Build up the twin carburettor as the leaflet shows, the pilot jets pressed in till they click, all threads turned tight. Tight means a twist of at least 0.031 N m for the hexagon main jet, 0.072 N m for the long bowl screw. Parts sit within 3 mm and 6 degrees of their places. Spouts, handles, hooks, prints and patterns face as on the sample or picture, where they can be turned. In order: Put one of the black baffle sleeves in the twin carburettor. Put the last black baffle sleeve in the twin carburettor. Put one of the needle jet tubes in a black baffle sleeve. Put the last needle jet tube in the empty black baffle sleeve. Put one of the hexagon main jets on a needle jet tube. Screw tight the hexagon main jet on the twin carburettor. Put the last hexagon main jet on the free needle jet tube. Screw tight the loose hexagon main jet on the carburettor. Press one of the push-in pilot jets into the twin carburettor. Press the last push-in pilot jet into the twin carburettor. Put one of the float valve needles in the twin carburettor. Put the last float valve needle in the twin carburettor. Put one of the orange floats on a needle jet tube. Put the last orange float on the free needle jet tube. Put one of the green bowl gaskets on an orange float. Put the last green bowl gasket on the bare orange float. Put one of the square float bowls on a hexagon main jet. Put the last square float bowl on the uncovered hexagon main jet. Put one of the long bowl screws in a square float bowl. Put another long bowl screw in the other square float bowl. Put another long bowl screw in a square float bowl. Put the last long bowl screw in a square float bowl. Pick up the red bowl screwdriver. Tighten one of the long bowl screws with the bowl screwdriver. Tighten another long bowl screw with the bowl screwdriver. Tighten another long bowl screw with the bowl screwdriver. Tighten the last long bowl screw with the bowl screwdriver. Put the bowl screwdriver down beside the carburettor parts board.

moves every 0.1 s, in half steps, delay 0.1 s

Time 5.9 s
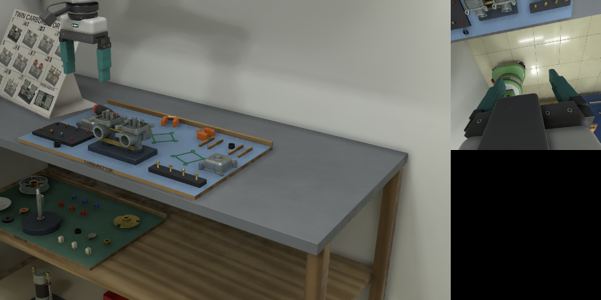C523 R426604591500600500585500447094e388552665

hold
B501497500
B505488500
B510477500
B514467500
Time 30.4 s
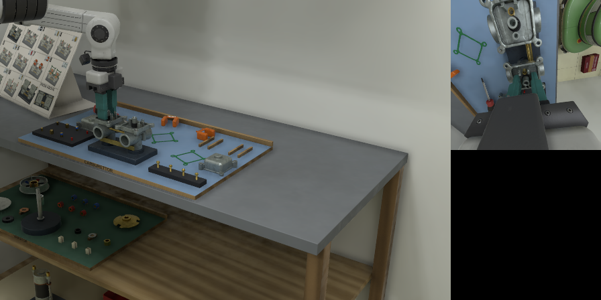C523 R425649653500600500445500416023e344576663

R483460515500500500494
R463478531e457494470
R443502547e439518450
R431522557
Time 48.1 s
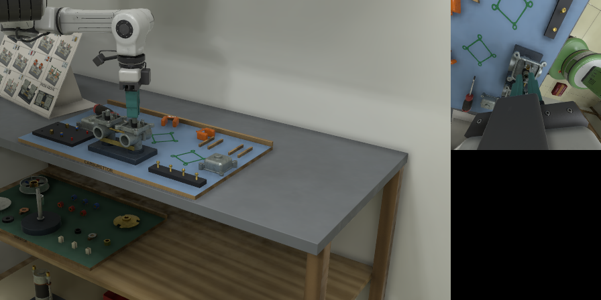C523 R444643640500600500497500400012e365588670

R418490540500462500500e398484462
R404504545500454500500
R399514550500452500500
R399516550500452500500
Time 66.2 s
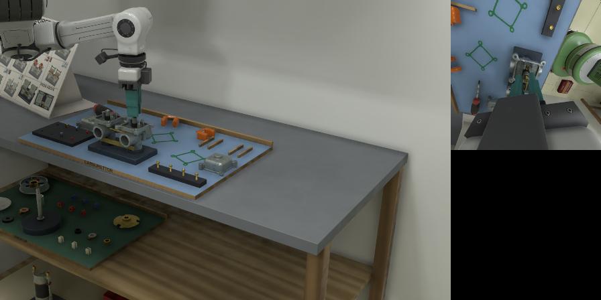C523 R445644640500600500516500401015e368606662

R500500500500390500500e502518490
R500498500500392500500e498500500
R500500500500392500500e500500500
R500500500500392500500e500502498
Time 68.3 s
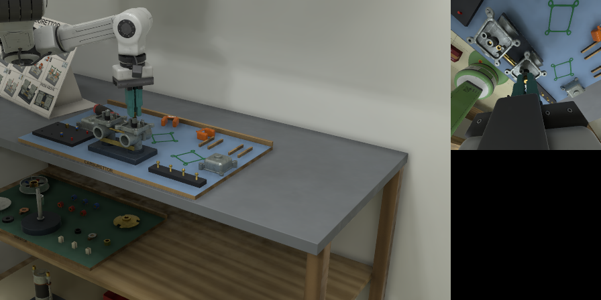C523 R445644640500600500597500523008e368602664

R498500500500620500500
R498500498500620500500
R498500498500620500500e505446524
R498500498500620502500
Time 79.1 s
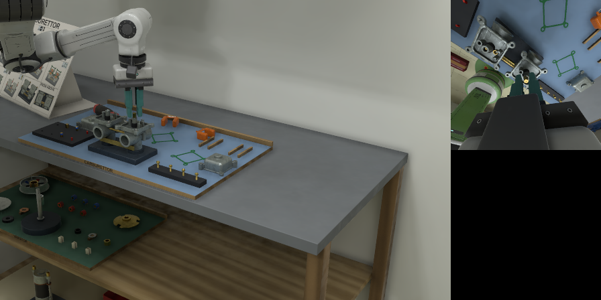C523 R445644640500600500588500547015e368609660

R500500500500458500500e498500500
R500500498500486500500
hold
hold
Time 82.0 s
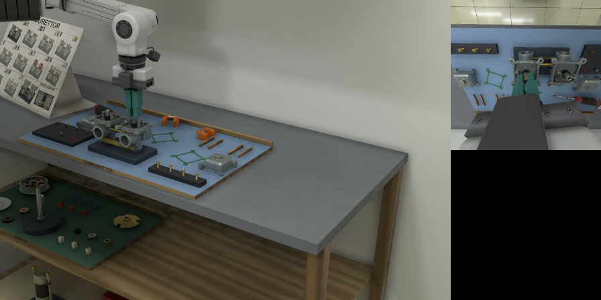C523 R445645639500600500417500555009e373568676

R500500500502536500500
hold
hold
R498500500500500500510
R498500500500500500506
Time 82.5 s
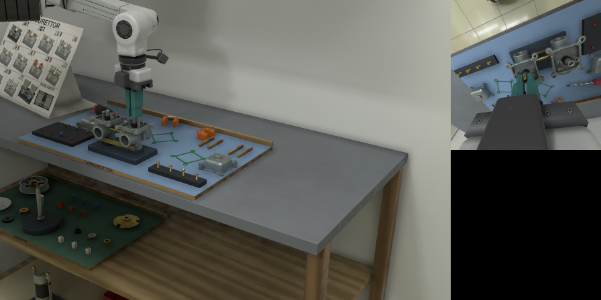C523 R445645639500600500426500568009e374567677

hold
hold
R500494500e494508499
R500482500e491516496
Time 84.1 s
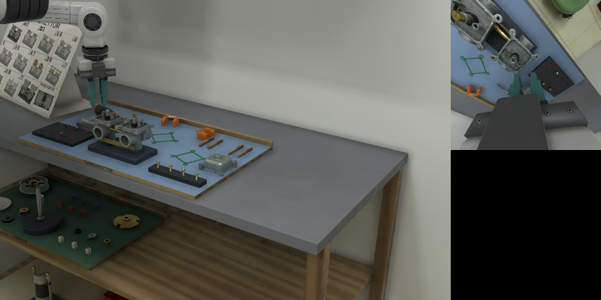C523 R414647664500600500413500451020e333579654

R431532553500422500500
R431532553502422500500
R433532553502422500500e470520457
R436538552500422500500
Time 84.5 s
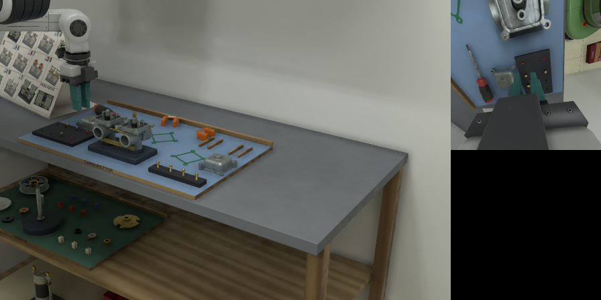C523 R400654675500600500454500411020e324585643

R441542547500430500500
R456544536500448502500
R471538522500466502500
R486528509502484500500
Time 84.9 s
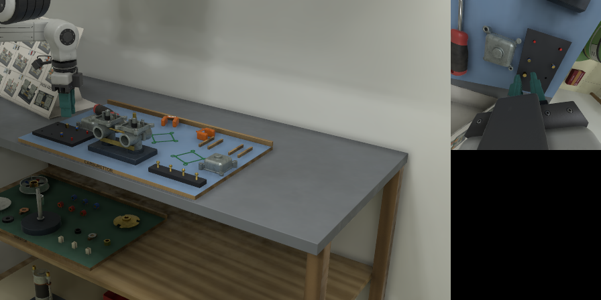C523 R390663683500600499492499400020e322591638

R495514503
R502506500500500500500
hold
hold
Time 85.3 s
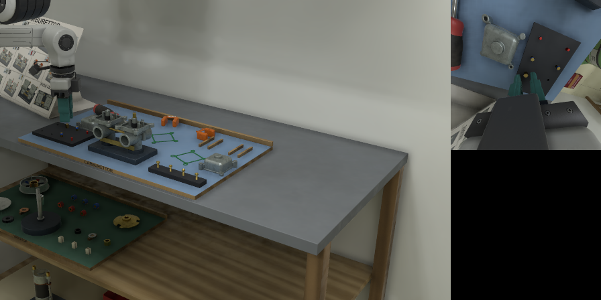C523 R390665683500600500495500400020e323592637

R500498500
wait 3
R500506500
R500514500
R500522500
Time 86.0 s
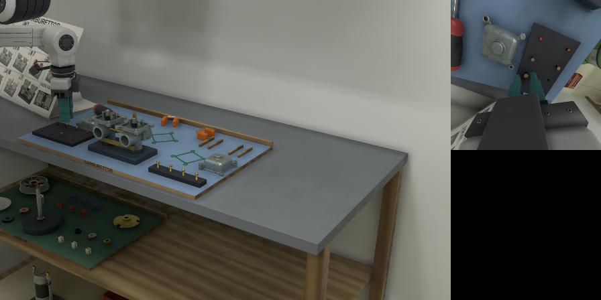C523 R390666683500600500494500400020e323593637

R500524500
R500518500
R500510500
hold
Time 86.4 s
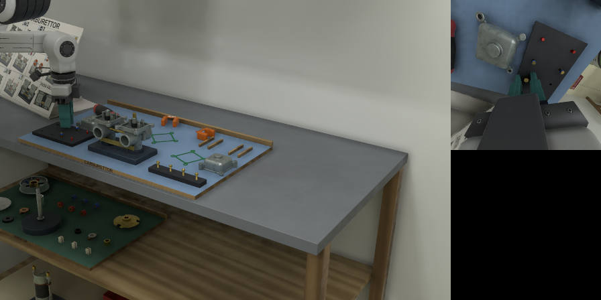C523 R390670683500600500494500400020e324595636

hold
R500500500500498500480
hold
hold
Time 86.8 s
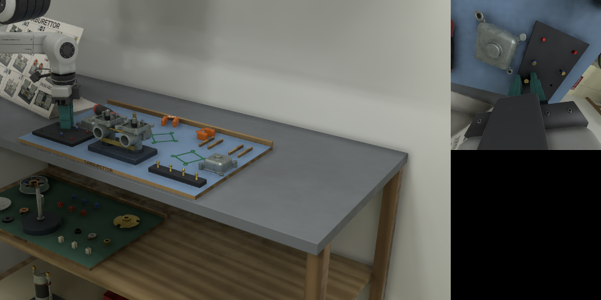C523 R390670683500600499495499400020e324595636

hold
hold
hold
hold
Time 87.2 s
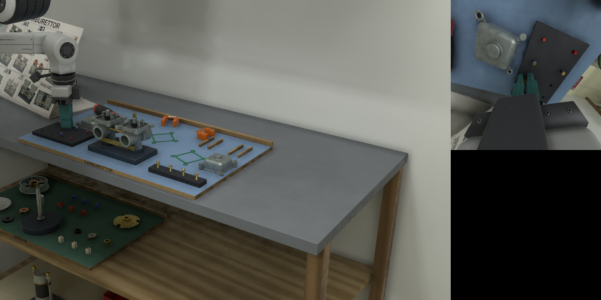C523 R390670683500600499495499400008e324595636

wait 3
R500488498
R503478497502494500500
R513470488502474500500
R523466480500454500500
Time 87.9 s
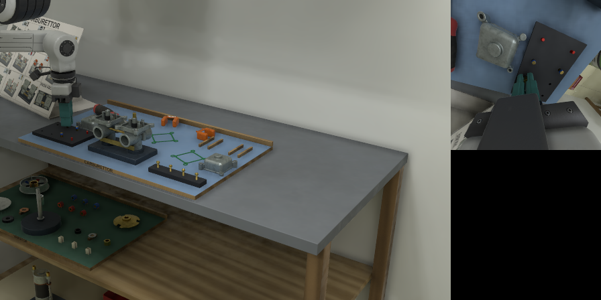C523 R391666682500600500503500400008e323594636

R533464472498436500500e508514500
R538466467498424500500e512520501
R540468466500418500500
R540470466500418500500
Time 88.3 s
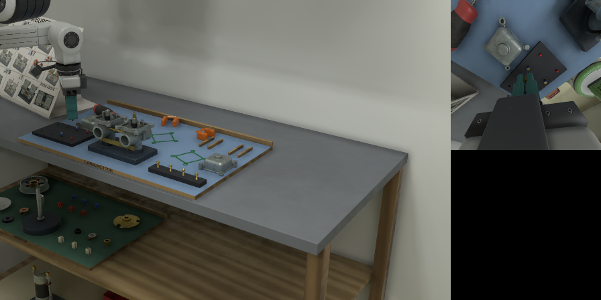C523 R397660677500600500546500411008e325599636

R540468466500418500500
R540470466500418500500e522522511
R538470465500418500500e517496524
R538470465498418500500e515478536
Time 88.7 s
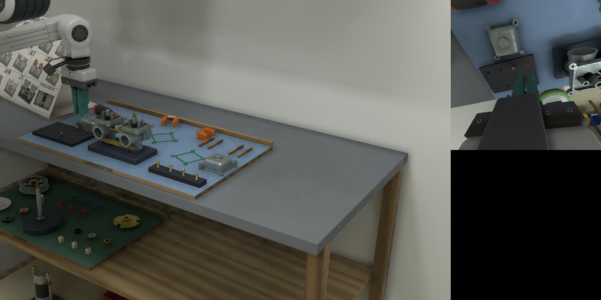C523 R406653669500600501591500459008e330603638

R540470466498416500500e516472540
R540472466500416500500e519470543
R540472466500418500500e521466543
R540472466500418500500e525464546
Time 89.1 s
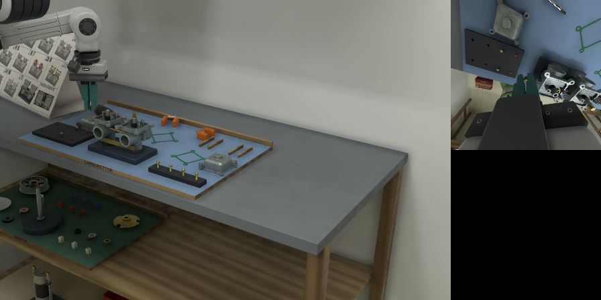C523 R414648663500600500599500511008e334597647

R540472466500416500500e530474543
R538474465498418500500e532478540
R535480469498426500500e530486533
R528488473500438500500e528480531
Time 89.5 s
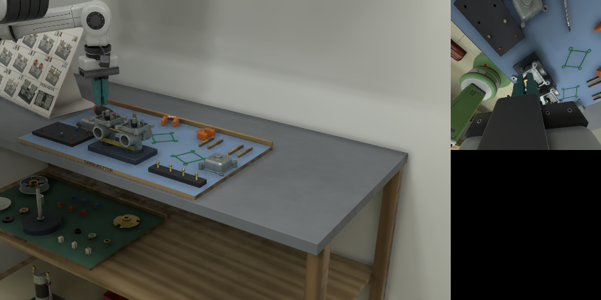C523 R423642655500600500573500569008e341592656

R518498483500460500500e516484520
R508504493500482500500
R502504498
hold
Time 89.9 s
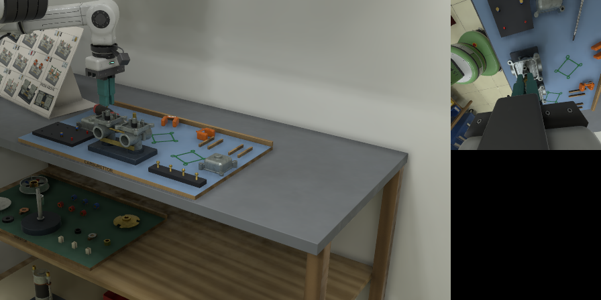C523 R425642652500600500559500581008e343590658

hold
R500500500
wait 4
R500502500
hold
R500502498
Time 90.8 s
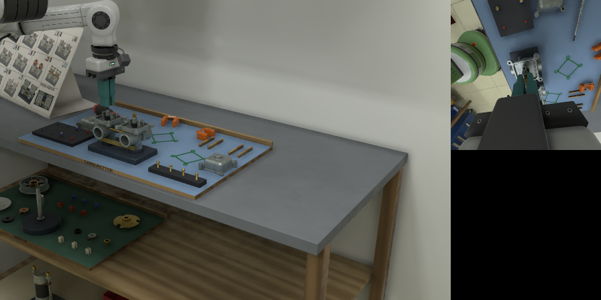C523 R425642652500600500559500581008e343590658

R500504498
R500506500
R500506500
R500506500
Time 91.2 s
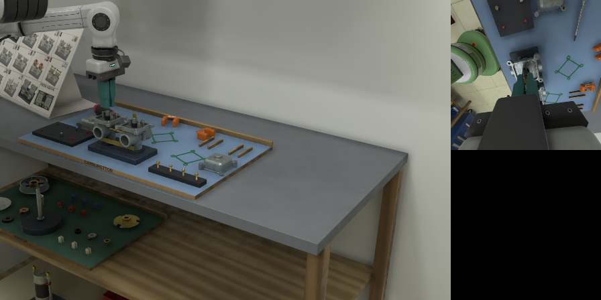C523 R425644652500600500559500581008e343591658

R500504500
R500500500
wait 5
R500500500500508500500
R500500500500546500500
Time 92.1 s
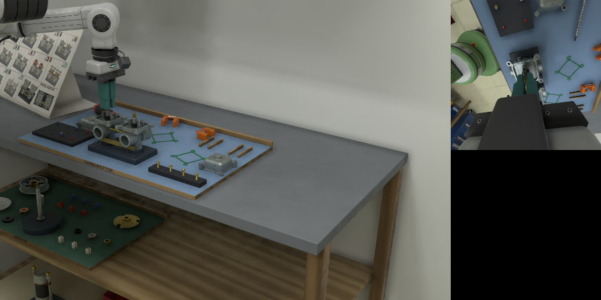C523 R425644652500600500561500579008e343591658

R500500500500588500500
R500500500500612500500e498450520
R500500500500616500500
R500500500500616500500
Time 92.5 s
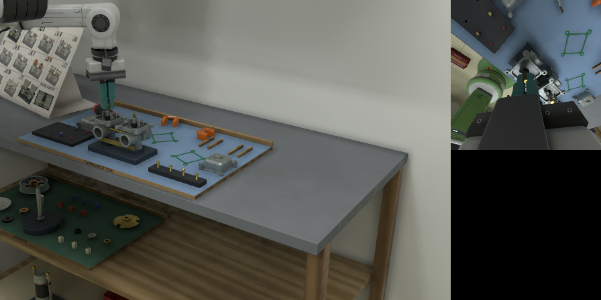C523 R425644652500600500598500519008e343582661

R500500500500616500500e505456515
R500500500500618500500
R500500500500618500500
R500500500500614500500e503486505
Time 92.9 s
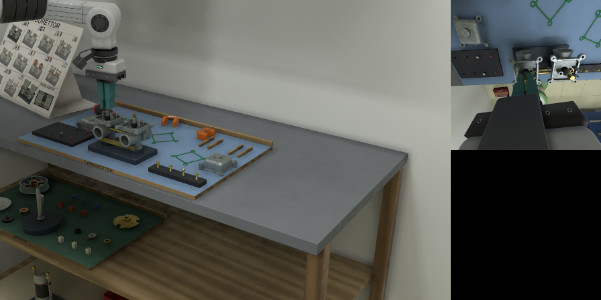C523 R425644652500600500579500439008e344574664

R500500500500612500500
R500500500500612500500e500500500
R500500500500612500500e500506498
R500500500500610500500
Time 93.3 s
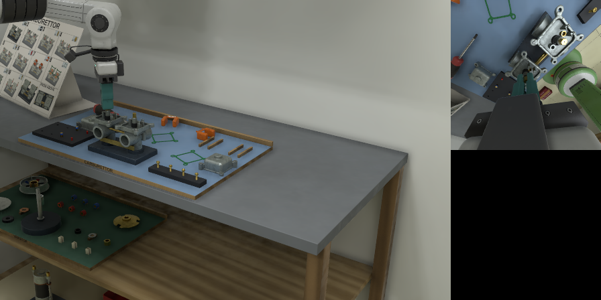C523 R425644652500600500499500400008e344573664

R500500500500610500500e498502500
R500500500500612500500
R500500500500612500500e498508498
R500500500500612500500e500502500
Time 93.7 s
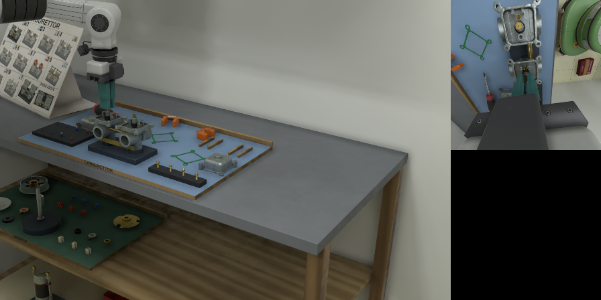C523 R425644652500600500427500432008e345573664

R500500500500610500500e500502500
R500500500500610500500e500504500
R500500500500612500500
R500500500500612500500e498504500
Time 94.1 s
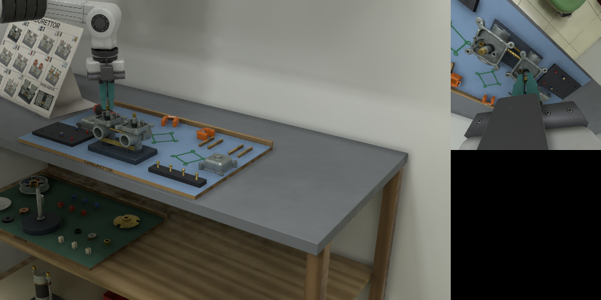C523 R425644652500600499400500506008e345572665

R500500500500612500500
R500500500500610498500e497508495
R500500500500610498500e497502497
R500500500500598500510
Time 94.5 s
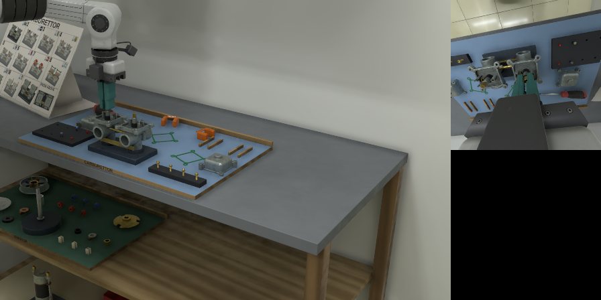C523 R425644652500600500427500569008e344573664

R500500500500556500507
R500498500500500500500
R500498500500442500500
R500498500500400500500
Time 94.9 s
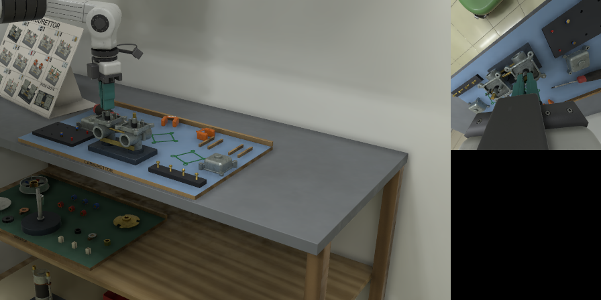C523 R425644652500600500432500573013e345573664

R500500500500384500500
R500500500502382500500
R500500500502382500500
R500500500500380500500
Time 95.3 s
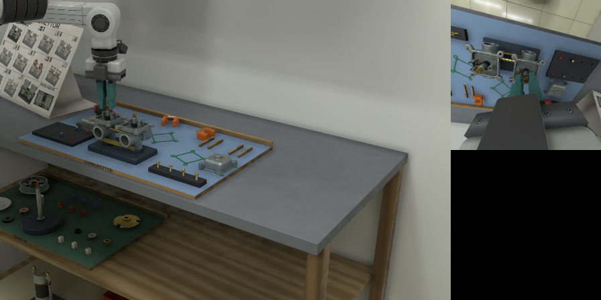C523 R425644652500600500401500487015e343582661

R500500500500380500500
R500500500500382500500
R500500498500382500500
R500500500500382502500
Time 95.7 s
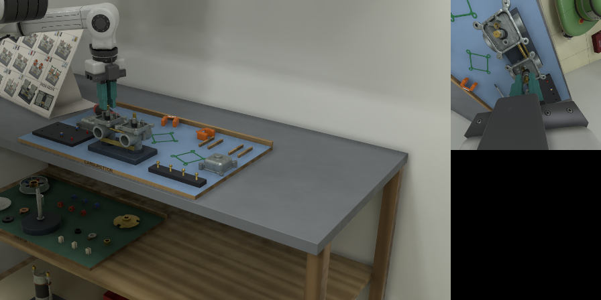C523 R425644652501600500437500422015e343593656

R498500500500382502500
R500500500500382500500
R500498498500382500500
R500498498500382500500e513546476
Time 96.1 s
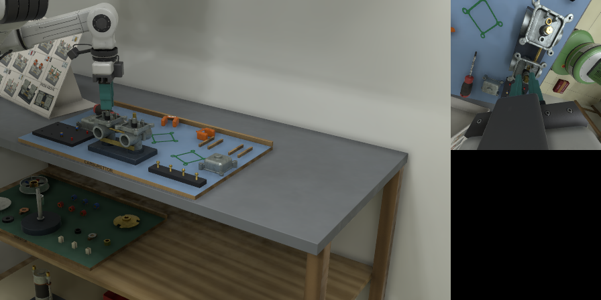C523 R425644652500600500529499404015e345605651

R500500500500386502500e509528486
R500500500500390502500e503506497
R500500500500392500500e502500498
R500500500502392500500e500502500
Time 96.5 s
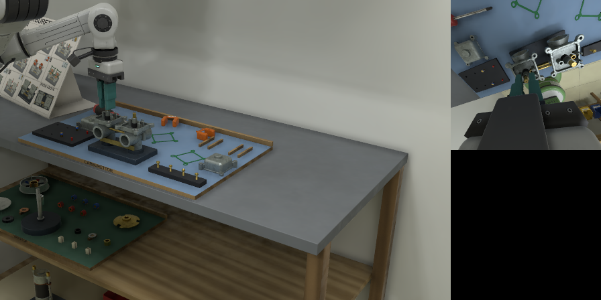C523 R425644652500600500584500446015e346608649

R500500500500392500500e500500502
R500498498500392500500e499494504
R500498500500392500500e500498500
R500500500500392500500e500496502
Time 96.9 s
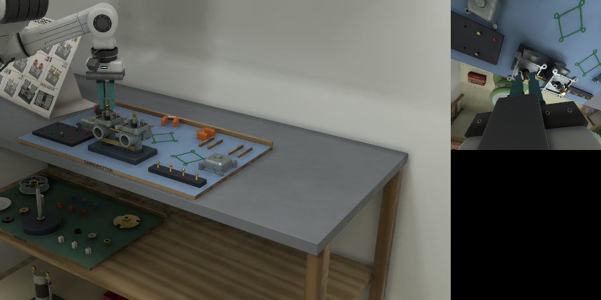C523 R425644652500600500598500521015e346608649

R500500500500392500500e500502500
R500500500500394500500e502504498
R500500498500406500491e504514491
R500500500500440500500e501508494
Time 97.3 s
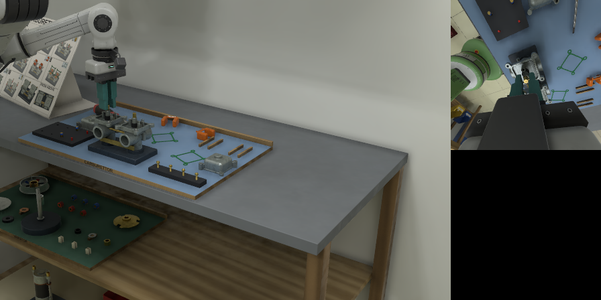C523 R425644652500600500557500582015e346609648

R500500500500474500500
hold
hold
Re497494503
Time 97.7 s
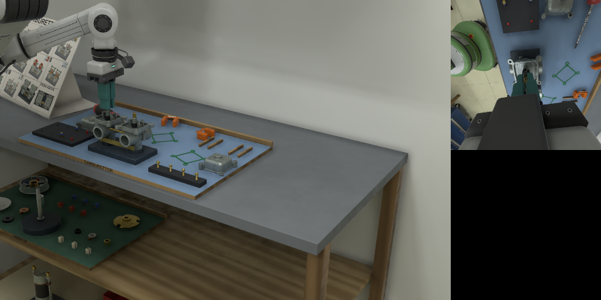C523 R425644652500600500547500588008e346610648

hold
hold
hold
R500500500500548500500
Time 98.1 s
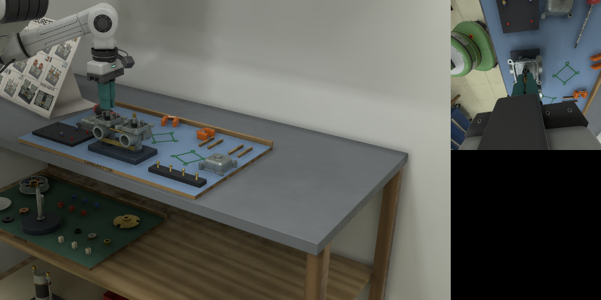C523 R425644652500600500547500588008e346609649

R500500500500598500500
R500500500500618500500e487438532
R500500500500620500500
R500500500500620500500
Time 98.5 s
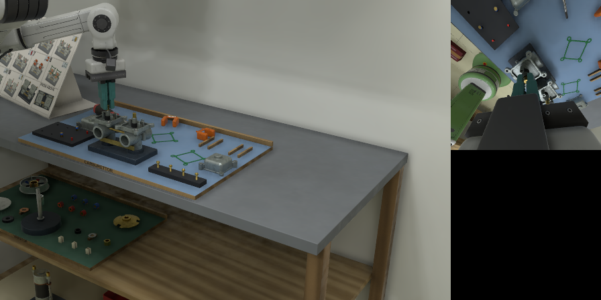C523 R425644652500600500598500519008e344598654

R500500500500620500500e495444525
R500500500500620500500
R500500500500620500500
R500500500500620500500
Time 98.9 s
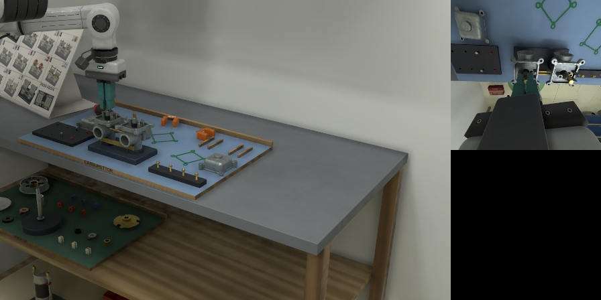C523 R425644652500600500584500446008e343587659

R498500500500620500500e504450519
R498500500500620500500
R498500500502618500500
R498500500502616500500e509452516
